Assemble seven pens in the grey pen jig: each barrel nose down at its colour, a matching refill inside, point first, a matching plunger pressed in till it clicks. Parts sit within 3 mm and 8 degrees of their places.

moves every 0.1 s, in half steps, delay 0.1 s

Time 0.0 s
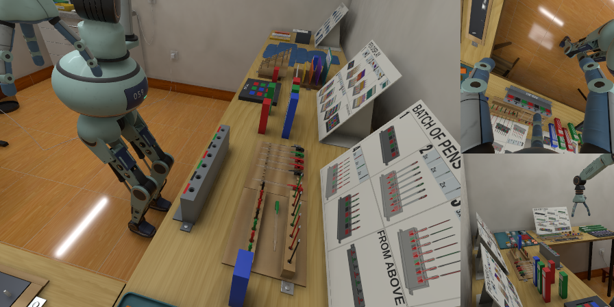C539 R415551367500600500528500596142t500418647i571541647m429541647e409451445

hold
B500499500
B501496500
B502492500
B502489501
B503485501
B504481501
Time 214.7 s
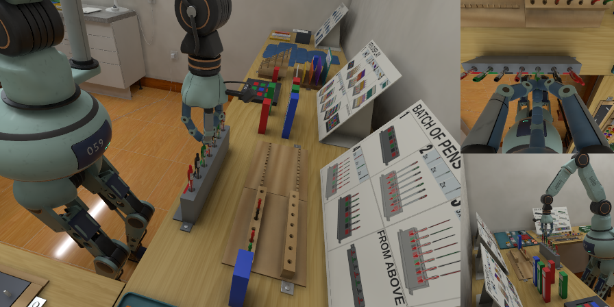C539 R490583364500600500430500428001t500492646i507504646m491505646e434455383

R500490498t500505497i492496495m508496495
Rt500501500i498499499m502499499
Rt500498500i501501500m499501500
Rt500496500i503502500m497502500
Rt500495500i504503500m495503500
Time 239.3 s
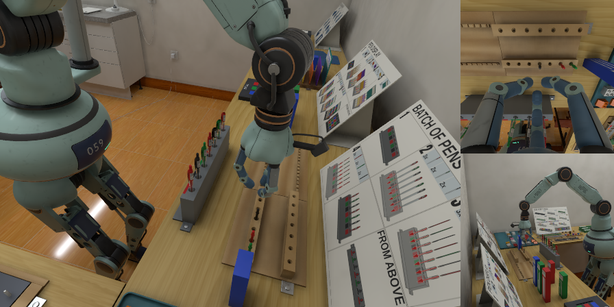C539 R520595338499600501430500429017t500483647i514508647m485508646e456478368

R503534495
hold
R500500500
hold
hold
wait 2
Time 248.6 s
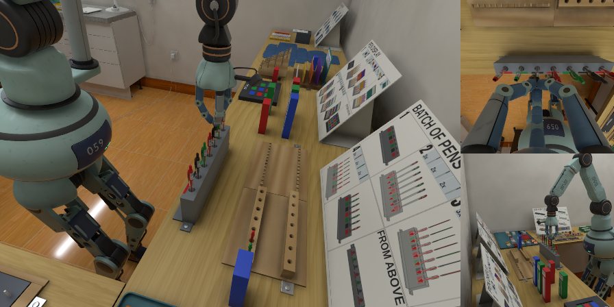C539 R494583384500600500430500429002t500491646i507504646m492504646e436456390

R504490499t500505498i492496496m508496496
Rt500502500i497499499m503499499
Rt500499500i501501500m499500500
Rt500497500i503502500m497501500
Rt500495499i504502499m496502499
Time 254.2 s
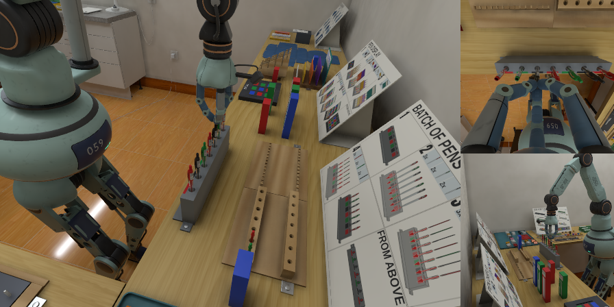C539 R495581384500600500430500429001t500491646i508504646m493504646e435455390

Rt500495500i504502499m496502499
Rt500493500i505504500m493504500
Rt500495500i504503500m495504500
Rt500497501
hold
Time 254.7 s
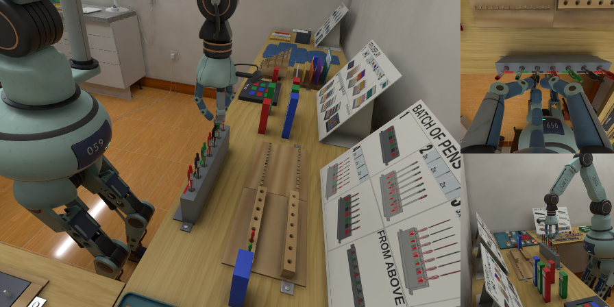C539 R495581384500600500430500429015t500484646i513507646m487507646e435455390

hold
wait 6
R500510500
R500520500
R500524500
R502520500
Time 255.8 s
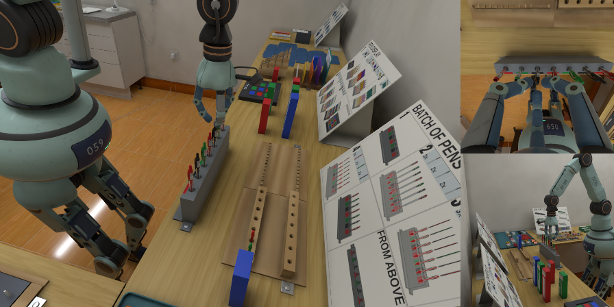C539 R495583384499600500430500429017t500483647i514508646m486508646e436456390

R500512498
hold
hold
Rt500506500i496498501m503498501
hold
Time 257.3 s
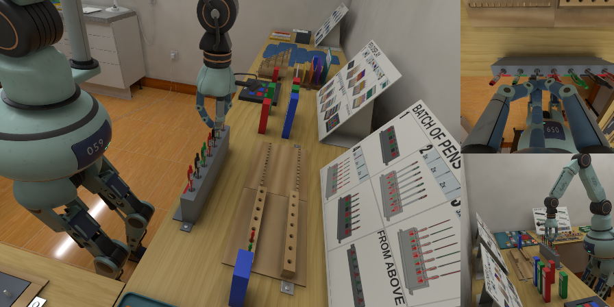C539 R495586384500600500430500429000t500493646i507504646m492505647e438457389

R500508500
R500510500
R500510500
hold
hold
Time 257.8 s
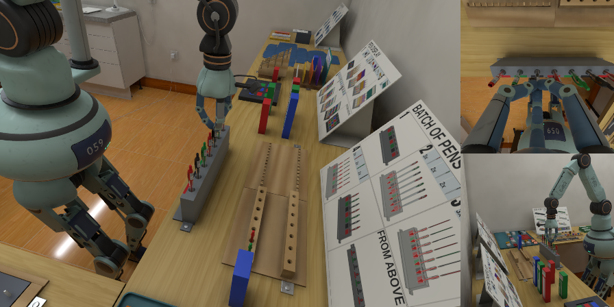C539 R495587384500600500430500429000t500493646i507503646m492505646e439457389

R500500500
R500492500
R500486500
R500484500
R500490500
R500496500
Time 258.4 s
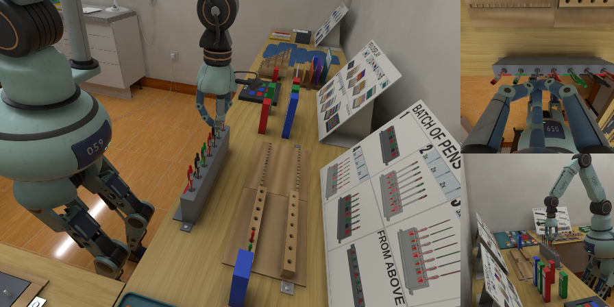C539 R495584384500600500430500429000t500493646i507504646m492505646e437456390

Ri490496495
hold
hold
hold
hold
R500510500
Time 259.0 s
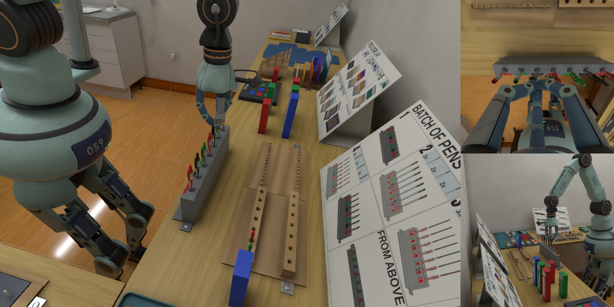C539 R495584384500600500430500429000t500494646i507504646m492505646e437456390

R500518500t500506497i492496495m509494495
R500514500t500502499i497499499m503498499
Rt500499500i501501500m499501500
Rt500497500i503502500m497502500
Rt500495500i504503500m496503500
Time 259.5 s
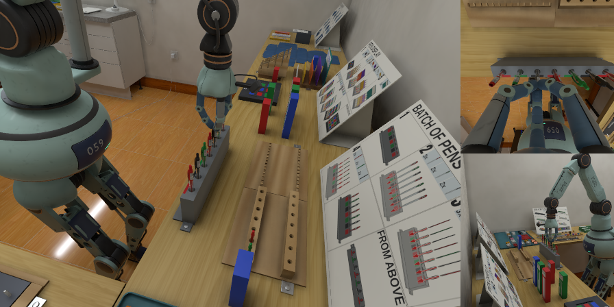C539 R495586384500600500430500429002t500493647i508505647m491505647e438457389

Rt500491500i507504500m493504500
Ri505503500m497502500
Rt500495500
R500496500500498500500t500499500i501500500
R500474500499496496500
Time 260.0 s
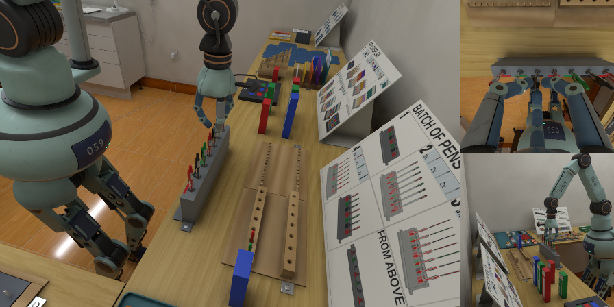C539 R495586384500600500430500429018t500483647i514508646m485509647e438457389

R500452498499494494500
R502442483501494494500
R509444461499496496500
R521466433498500500500
R529490413499504502500
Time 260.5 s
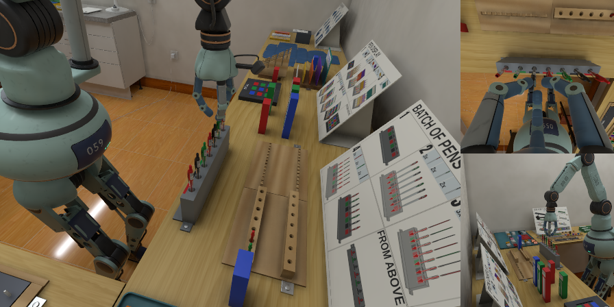C539 R496575380504600500433503426017t500484647i514508646m486508647e430453389

R531502403499506504500
R530500401499506504500
R531500403499506502500
R531502403499504502500
R529502403
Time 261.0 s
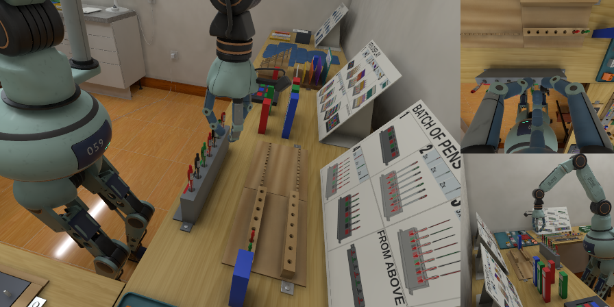C539 R504573354501600500429500429017t500484647i514508646m486508647e438458379

R530502401
R530504401
R529506405
R527520412500498500500
R524538425
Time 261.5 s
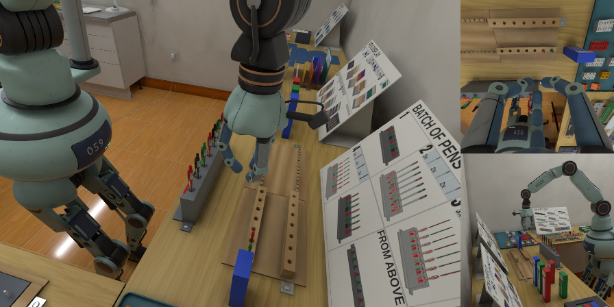C539 R512574327500600500429500430017t500484647i514508646m486508647e446469366

R515556451
R507568476
R503574493
R502574500
R502566500
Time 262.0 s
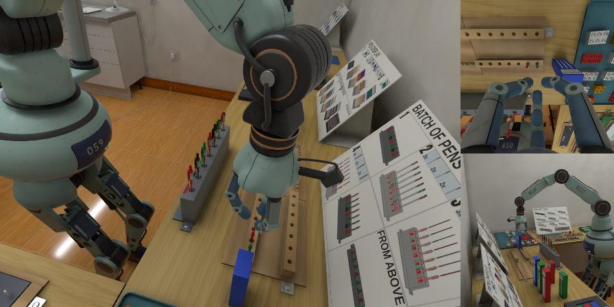C539 R516590316500600500429500429017t500484647i514508647m486508647e454482357

R500556500
R499532502
hold
hold
hold
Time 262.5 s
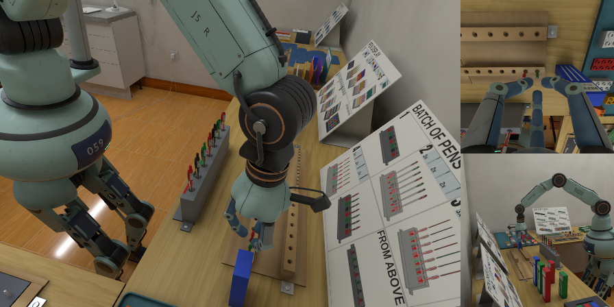C539 R516601316500600500429500429017t500484647i514508647m486508647e457487355

hold
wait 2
R502514500
R503528497
R501532498
R500526500
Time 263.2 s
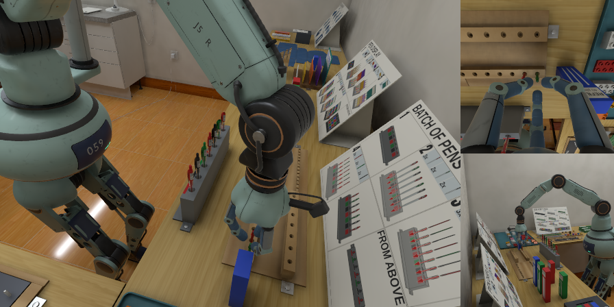C539 R516605316500600500429500429017t500484647i514508646m486508647e458489355

R500524502
R500522500
R502514500
hold
R500500500
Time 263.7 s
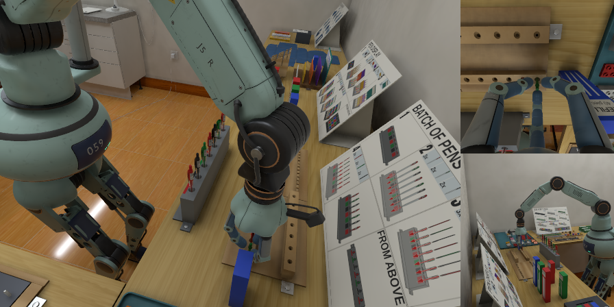C539 R516611316500600500429500429017t500484647i514508646m486508647e460493354

Rt500505500i496498500m504497500
hold
Rt500505500i496498500m504497500
Rt500505500i495497500m505497500
Rt500505500m505497500
Rt500505500i495497500m505497500
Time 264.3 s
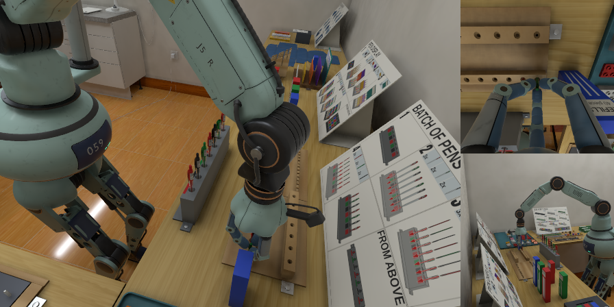C539 R516610316500600500429500429007t500489647i510506647m490506647e460493354

Rt500501499i498499499m502499499
Rt500504497i493496496m507496495
Rt500508495i488493492m512493492
Rt500511494i486492491m515492490
Rm514493491
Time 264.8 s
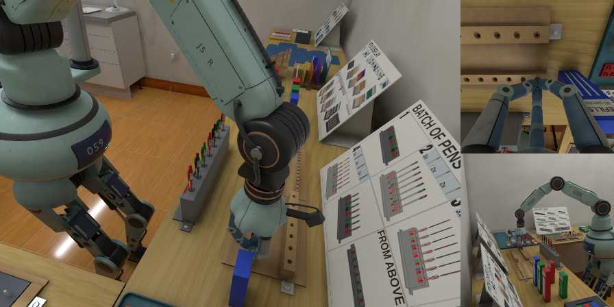C539 R516610316500600500429500429001t500492646i508504647m492504647e460493354

hold
hold
R500478500
R497454507
R492440528
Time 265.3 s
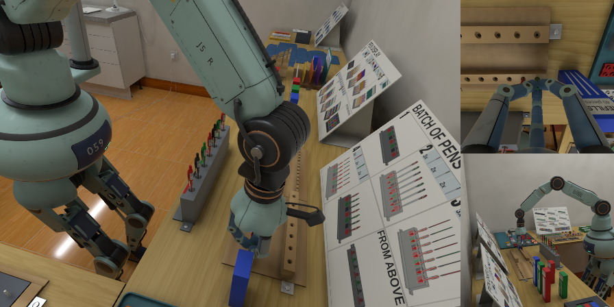C539 R516609316500600500429500429000t500492646i508504646m493504646e459492354

R486440555
R482440572
R480440581
R480440583
R481440585502498501500
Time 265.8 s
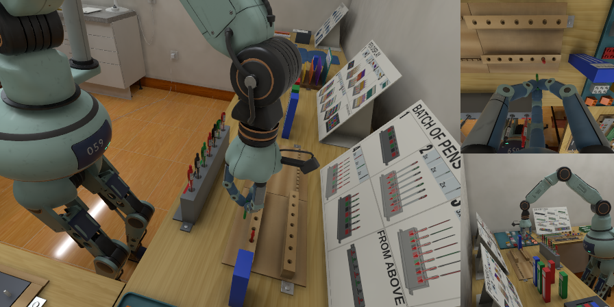C539 R512592330500600499429500429000t500492646i508504646m493504646e452475365

R479442587
R477448587
R478456589
R478462591
R479472587
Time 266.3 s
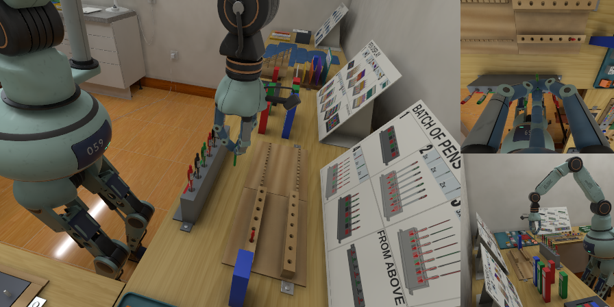C539 R507578354500600500430500428000t500492646i508504646m493504646e442461378

R481480585
R480488583
R481494585
R480498583
R480502581
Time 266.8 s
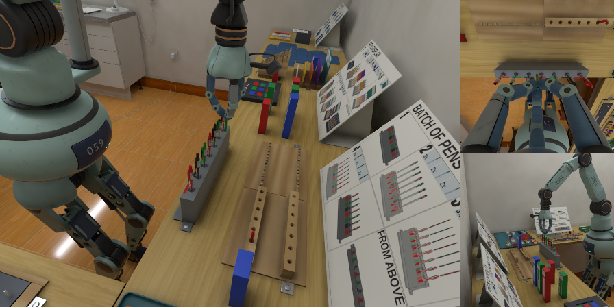C539 R501573378500600500430500428000t500492646i508504646m493504646e434455388

R484502572
R487502558
R491500531
R496500509
hold
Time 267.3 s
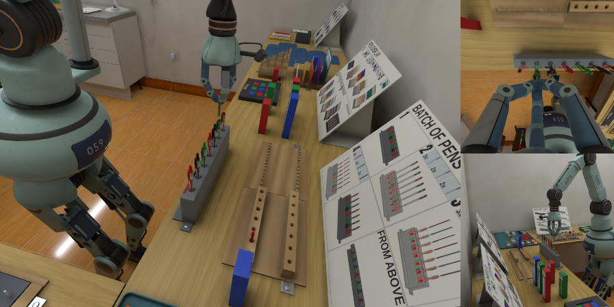C539 R497573394500600500430500428000t500492646i508504646m493504646e431453394

hold
hold
hold
hold
R504508499
R508514498
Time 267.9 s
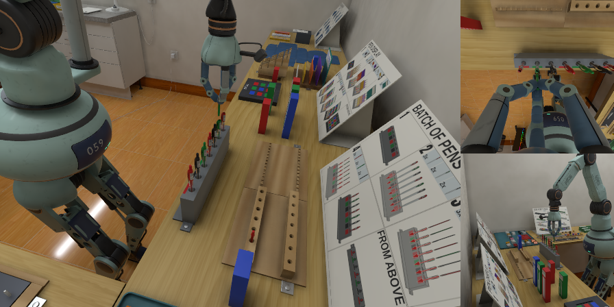C539 R497573394500600500430500428000t500492646i508504646m493504646e431453394

R505514497i486492491m513494492
R501512498
R498512500
R499510502
hold
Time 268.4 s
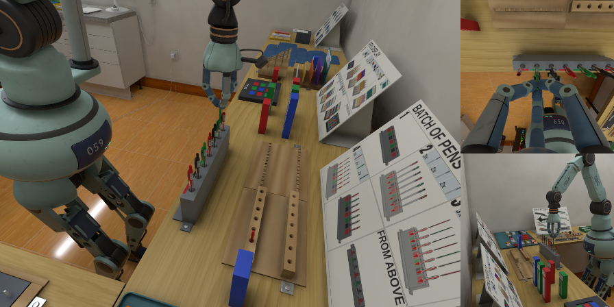C539 R498576394500600500430500429000t500492646i508504646m493504646e434454393

R500502500
hold
hold
R500508500
R500516500
R500520502
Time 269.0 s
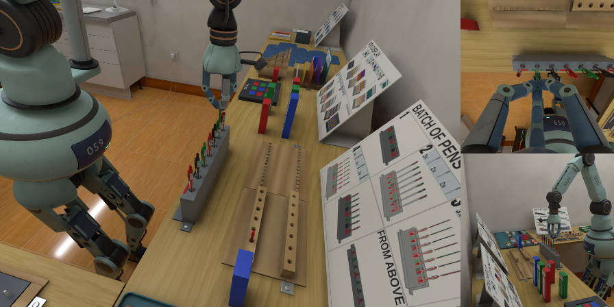C539 R497578394500600500430500428000t500492646i508504646m493504646e434455393

R500518502t500507496i489494493m510496494
R500512500t500502499i496498498m503498498
Rt500499500i501501500m499500500
R500500500t500497500i503502500m498501500
Rt500495500i505502500m496503500
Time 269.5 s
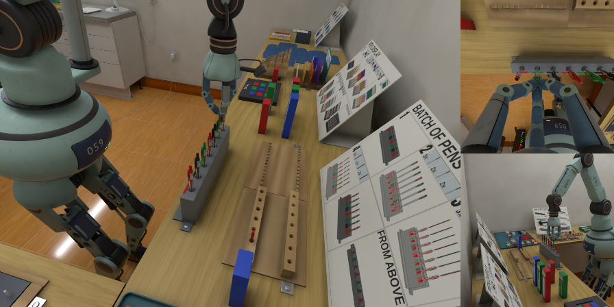C539 R498582394500600500430500429002t500491646i508505647m492504647e437456393

Rt500492500i506503500m494504500
Rt500494500
Ri502502500m497502500
hold
hold
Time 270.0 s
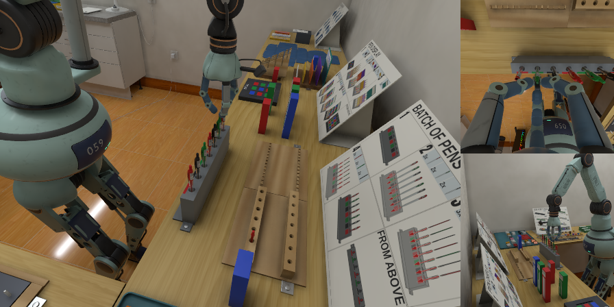C539 R498581394500600500430500428017t500483646i514508646m486508646e437456393

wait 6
R500508500
R500518500
R500522500
R500520500
hold
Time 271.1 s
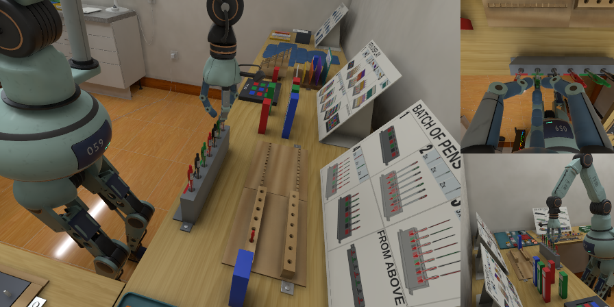C539 R498585394499600500430500429017t500483646i514508646m486508646e439457393

R498502500
Rt500504500i496497500m504498500
hold
Rm504498500
Rt500504501i495497500m505498500
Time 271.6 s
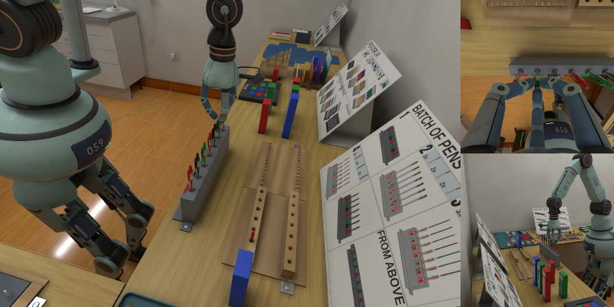C539 R497586394500600500430500429010t500487646i511506647m489506647e439458393

Rt500504501m504498500
Rt500504500i495498500m504497500
Rt500506500i495497500m505497500
Rt500503499i496498498m504498498
Rt500506497i492495495m508496495
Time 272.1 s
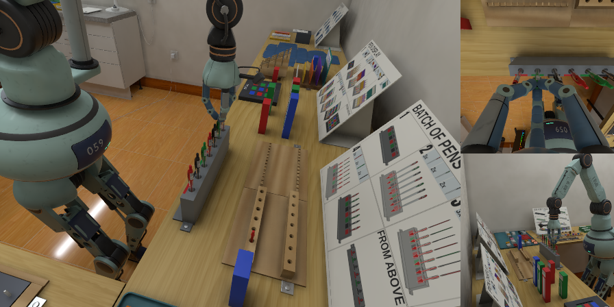C539 R497586394500600500430500429002t500491648i508504648m492505648e439458393

Rt500509494i488493491m512493491
R500502500
R500504500
R500506500i490494493m510494493
R500508500
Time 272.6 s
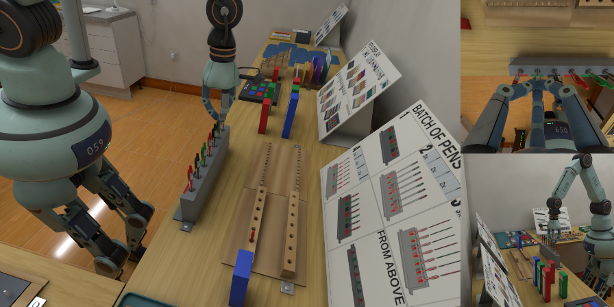C539 R497586394500600500430500429000t500491647i507504646m493504646e440458393

R500510500
hold
hold
R500500502
R500492502
R500486500
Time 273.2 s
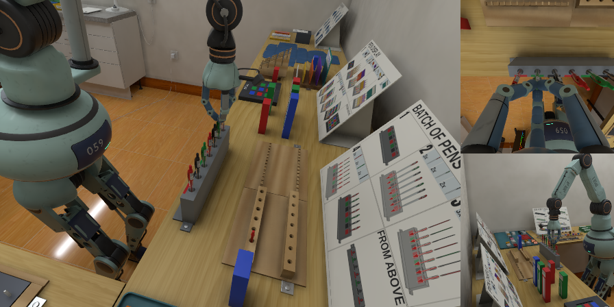C539 R497587394500600500430500429000t500492646i507504646m493505646e440458394

R500484500
R500490500
hold
hold
hold
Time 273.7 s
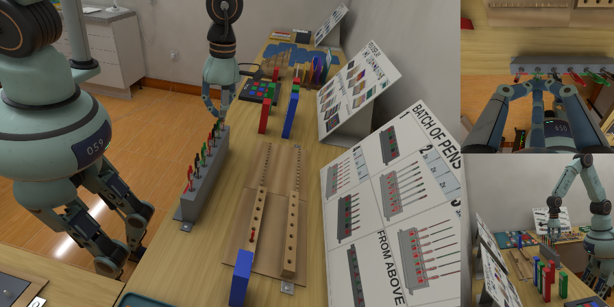C539 R497584394500600500430500429000t500492646i507504646m493505646e438457394

hold
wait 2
R502490500
R502482500t500506497i493495496m507495496
R500486500t500502499i497498499m503498499
Rt500499500i501501500m499501500
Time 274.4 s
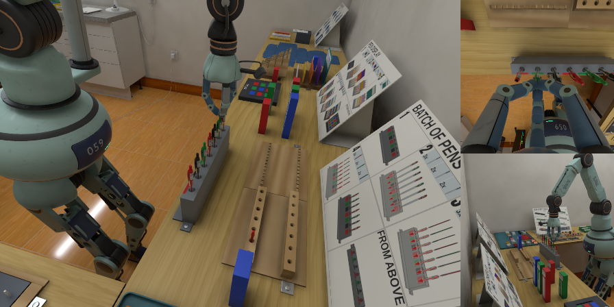C539 R498582394500600500430500429001t500492646i507504646m493505646e437456394

Rt500497500i503502500m497502500
Rt500495499i504502499m496502499
Rt500493500i506503500m494503500
Rt500495500
Rm497501501
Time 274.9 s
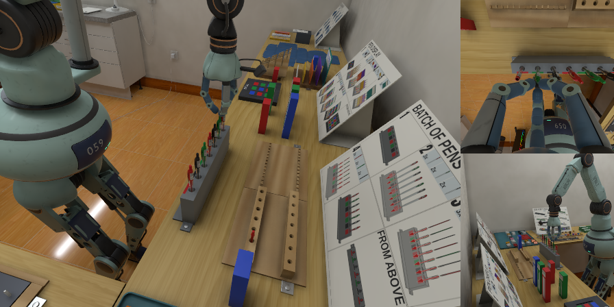C539 R498581394500600500430500428010t500486646i511506646m489507646e437456394

hold
hold
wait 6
R500508498
R500518498
R500522500
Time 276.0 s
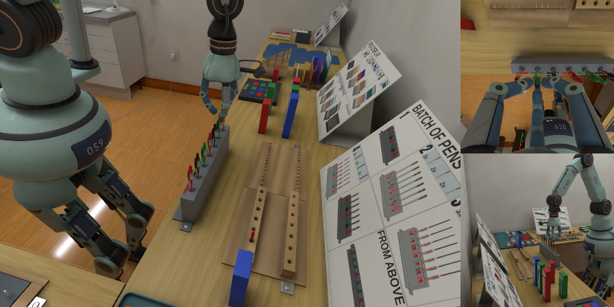C539 R498583394500600500430500429017t500484646i514508646m486508647e437456393

R498518500
R498510500
hold
hold
Rt500504500i496498500m504497500
hold
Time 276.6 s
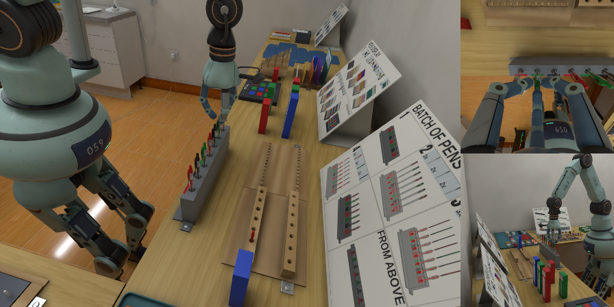C539 R497586394500600500430500429017t500484646i514508646m486508647e439458393

Rt500504500i496498500m505497500
Rt500504500i496498500m505498500
Rt500504500i496498500m505498500
Rt500504500i496497500m505497500
Rt500505500i496497500m505497500
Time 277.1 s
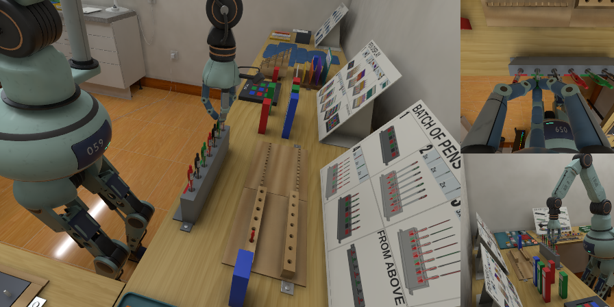C539 R497586394500600500430500429005t500490646i509506647m492505647e439458393

Rt500502498i496498497m504497497
R500502500t500505496i492495494m508495493
Rt500508495i488493492m512493491
R500502500i489494494m511494493
R500506500i490495494m510495494
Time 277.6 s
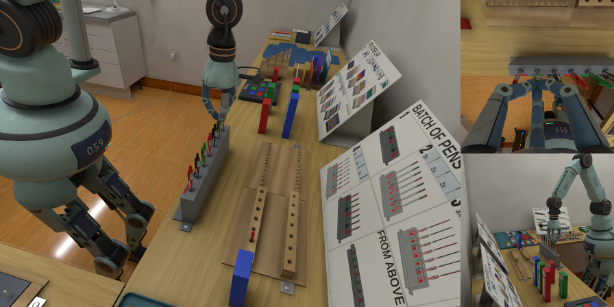C539 R497586394500600500430500429001t500491646i508504646m494503646e439458393

R500508500i490494494
R502510500
hold
R500508500
R500504500
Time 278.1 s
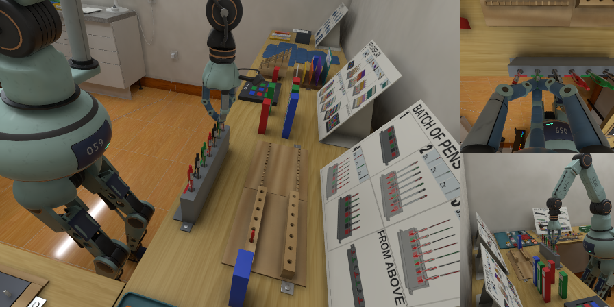C539 R497587394500600500430500429000t500491646i507504646m493503646e440458393

R502496500
R502488500
R500484500
R500486500
hold
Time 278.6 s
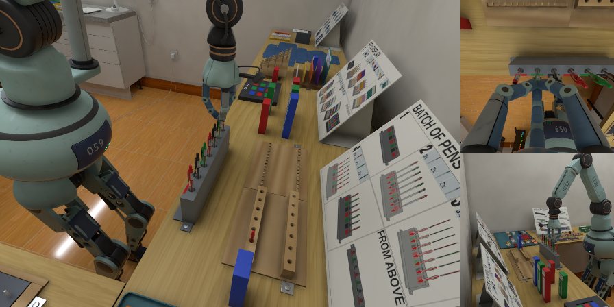C539 R497585394500600500430500429001t500491646i507505646m493503646e439457393

hold
R500500500
hold
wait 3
R500510500
R500518500t500506497i493495496m508497496
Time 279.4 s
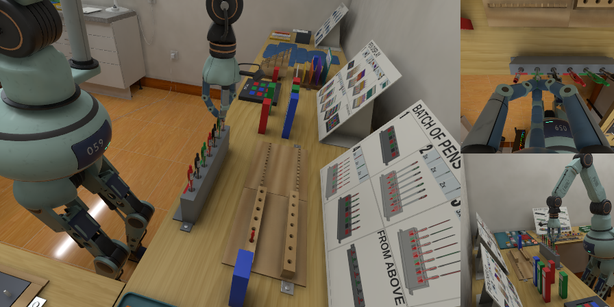C539 R497584394500600500430500429001t500491646i507505646m493503646e438457393

R500514500t500502499i498498499m503499499
Rt500499500i501501500m499500500
Rt500497500i503502500m497501500
Rt500495500i504502500m496502500
Rt500493500i506503500m493504500
